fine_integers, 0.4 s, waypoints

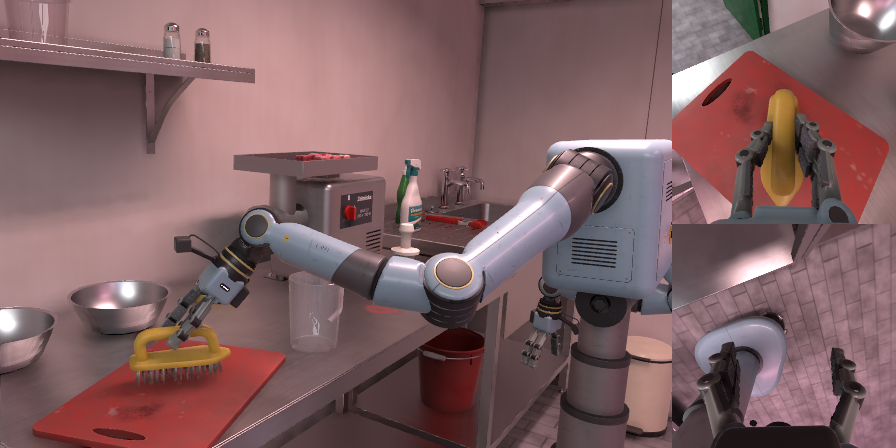R 194 -278 655, 5 -5 -100, -29 -96 3, 104. L 519 752 941, 38 53 -76, 83 -56 2, 25. Camera -231 1379 1311, 56 -81 -18, -82 -57 4
19426,-27828,65544,30653,-4502,886,10399,51905,75213,94075,-23715,-12665,-8949,2470

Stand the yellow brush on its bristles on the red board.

19436,-27843,65527,30650,-4499,880,10400,51869,76337,92158,-23889,-12481,-8953,5498
